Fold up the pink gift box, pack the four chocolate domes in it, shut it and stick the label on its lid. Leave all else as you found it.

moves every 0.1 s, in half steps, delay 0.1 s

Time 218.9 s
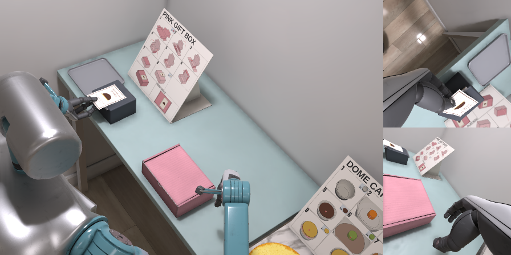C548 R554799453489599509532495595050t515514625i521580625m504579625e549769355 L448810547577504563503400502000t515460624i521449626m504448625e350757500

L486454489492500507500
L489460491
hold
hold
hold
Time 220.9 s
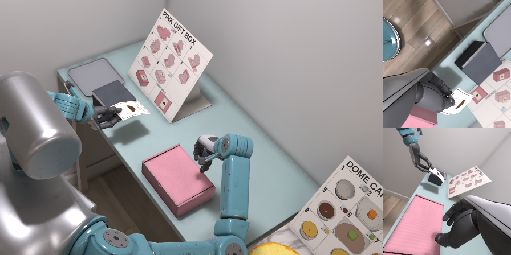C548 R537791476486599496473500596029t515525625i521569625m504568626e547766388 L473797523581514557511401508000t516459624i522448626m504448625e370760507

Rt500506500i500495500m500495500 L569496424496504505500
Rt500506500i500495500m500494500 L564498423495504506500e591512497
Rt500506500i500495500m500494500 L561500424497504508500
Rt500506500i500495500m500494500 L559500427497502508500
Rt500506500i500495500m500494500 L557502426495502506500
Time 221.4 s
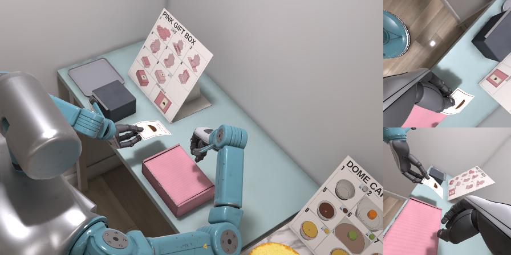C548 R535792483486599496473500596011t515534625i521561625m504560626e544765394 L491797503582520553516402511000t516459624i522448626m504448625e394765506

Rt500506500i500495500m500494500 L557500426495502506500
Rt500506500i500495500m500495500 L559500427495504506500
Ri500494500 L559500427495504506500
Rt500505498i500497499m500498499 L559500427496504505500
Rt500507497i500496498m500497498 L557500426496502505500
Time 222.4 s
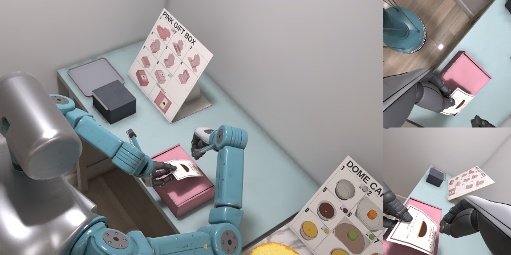C548 R535793483486599496473500596000t515543625i521553625m504550625e544766394 L517797470582531548526405516000t516459624i522448626m504448625e431767490

hold
R500510500 L505510504495498509500
R500522500 L507520508491496515500
R502530501 L506524505488498519500
R502534501 L503522502489500517500
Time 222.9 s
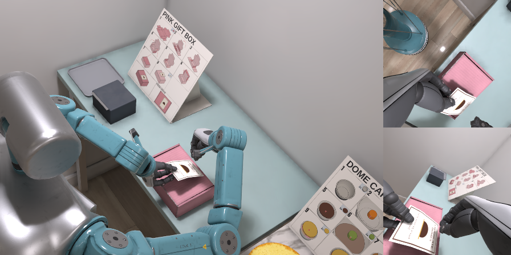C548 R535795483486599496473500596000t515543625i521553625m504550625e544766394 L518800471579537548531407519000t516459624i522448626m504448625e432766489

R500536500 L502520501491500515500t501490497m500506497
R500536500 L500518500493500512500
R500534500 L500518500495500509500
R498536499 L500516500496500505500
R500536500 L500508500498500503500
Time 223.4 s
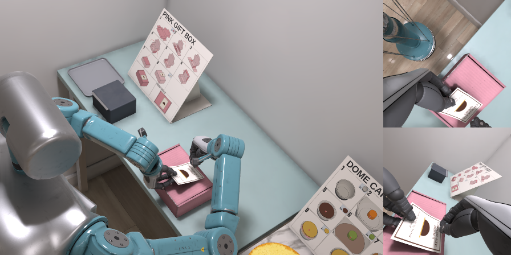C548 R535804483486599496473500596000t515543625i521553625m504550625e542770393 L518806471574550545543413526000t516459624i522447626m504449625e435766487

R500538500 L500502500
R500534500
R500526500
R501518498
Rt501508497i499495498m500499500
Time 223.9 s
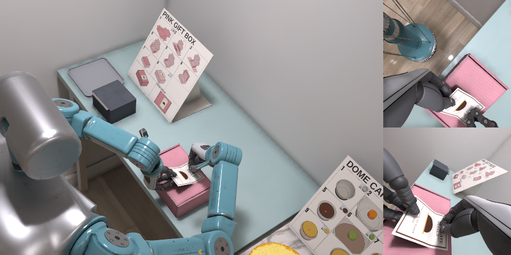C548 R535811483486599497473499596000t515543625i521553625m504548624e541773392 L518807471573552545544414527000t516459624i522448626m504448625e435766486

Rt501511496i499493497m500499500
R500516497
hold
Rt502517493i499489496m500497499 Lt500495498i499503499m500503498
Rt503525488i498484493m500494497 Lt499500500i499500500m500501500
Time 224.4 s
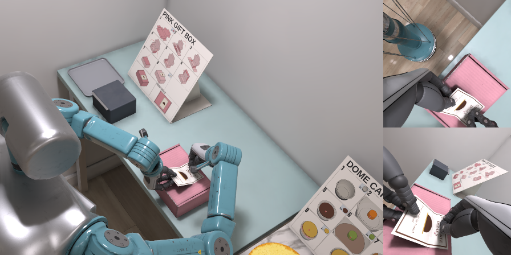C548 R535811483487599497473499596000t515544624i521553625m504548623e541773392 L518807471573552545544414527000t516459625i522448626m504448625e435766486

R501514498t503525488i498484493 Lt500501500i500499500m500499500
Ri500483492 Lt500502500i501498500m500498500
Lt500502500i501498500m500498500
Rt504523489i502483493m502496498 Lt500503500i500497500m500497500
Ri499484493 Lt500507500i500491500m500493500
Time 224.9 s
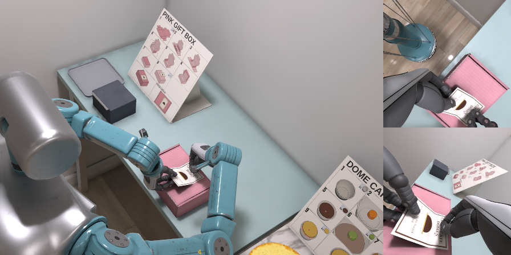C548 R535811483487599497473499596000t514545624i521552625m503547623e541773393 L518807471573552545544414527000t515461625i522446626m504446625e435766486

Li500491499
Rt503523489m500496498 Li499493499
Ri498484492 Lm501498500
Li499501501
Li500503501m501500499
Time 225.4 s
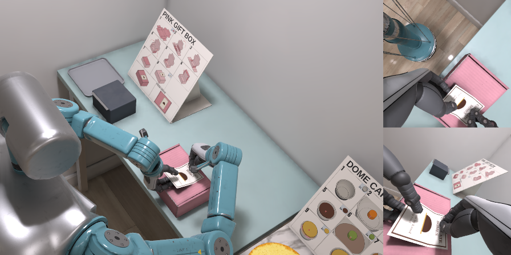C548 R535811483486599497473499596000t514546623i521552625m504546623e541773392 L518807471573552545544414527016t515468625i521436625m504438626e435766486

Li500503500
hold
hold
L491498495
L481496488m499500500
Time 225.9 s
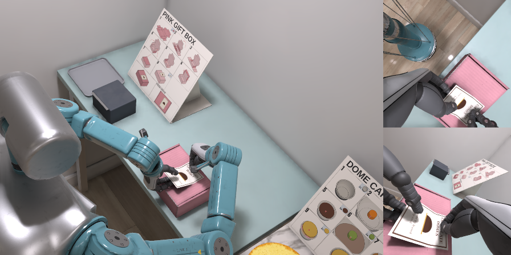C548 R535811483486599497473499596000t514546623i519553625m504546623e541773393 L518807471573552545544414527015t515468625i521439625m505438625e435766486

L473494479
R500510497 L465490473501500498500
R498498496 L454482467505500494500
R492486491 L447474467507500488500
R470482477 L439462478511500483500
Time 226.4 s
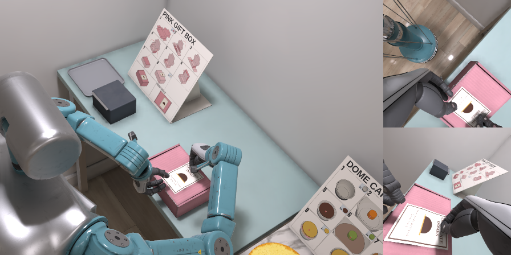C548 R535811483486599496473500596000t514546623i518553625m504547623e541773392 L510804465574549545542413526015t515468625i521439625m504438625e432768488

R454486465 L433450499512500481500
R462502471 L428446528509500485500e445494541
R481516485 L427452552506498489500
R492522497 L432468569
R497520500 L443480570
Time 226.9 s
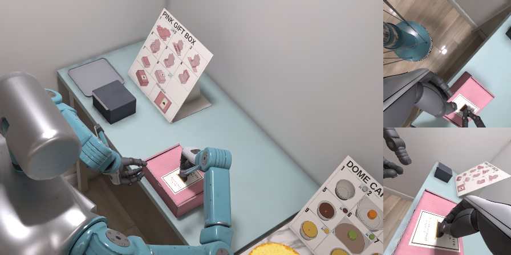C548 R528810477487599496473500596000t514546623i518553625m504547623e542776386 L492791468580535549529406519015t515468625i521439625m504438625e419767498

R500512500t503516493i502487495m500498499 L467492546
R500508500m501498499 L489498517
R497496498t504523489i500483492m501496498
R489484491
R472478478 L500500500
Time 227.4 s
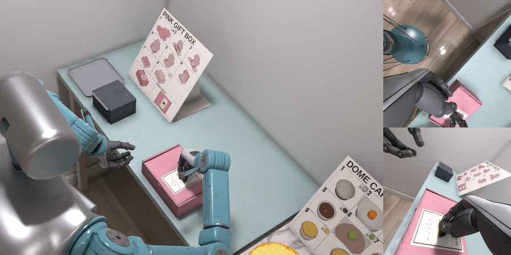C548 R527812477486599496473500596000t515546623i521552625m504546623e541777386 L484789478580534549529406518015t515468625i521439625m504438625e407765504

R457482467
R465502473
R481518488
R495526496
R500522500
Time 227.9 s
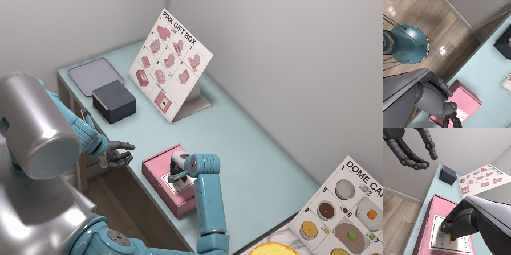C548 R520810471487599496473500596000t514546623i517554625m504546623e542778381 L484789478580534549529406518015t515468625i521439625m504438625e408765504

R500512500t503516493i503487495m500498499
Rt502507497i503493498m500501501
Rt501499499i502498500m499504502
Rt500499499i500499500
hold
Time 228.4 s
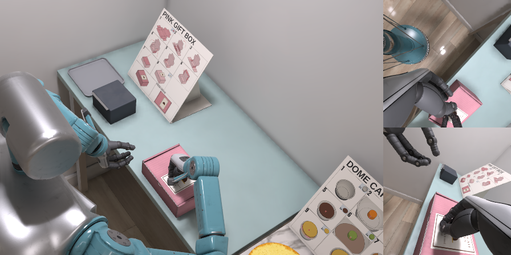C548 R520812472486599497473499596000t515545623i521553626m504546623e541779381 L484789478580534549529406518015t515468625i521439625m504438625e408765504

hold
hold
R498482499t499499500i500502500m499506503
R502456494t499488501i501511501m498515503e515476504
R513440477t499477501i501519502m499520502
R524444456t500477500i500519500m500518500
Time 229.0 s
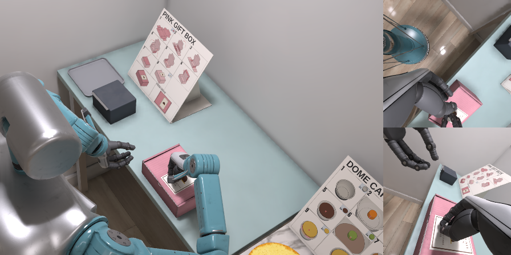C548 R520808471486599496473500596000t514540623i522556626m503554626e542777381 L484789478580534549529406518015t515468625i521439625m504438625e408765504

R536452434i499513499m501514500
R544458420i499505499
R549462414m501504500
R549462414t500500501
R547462413
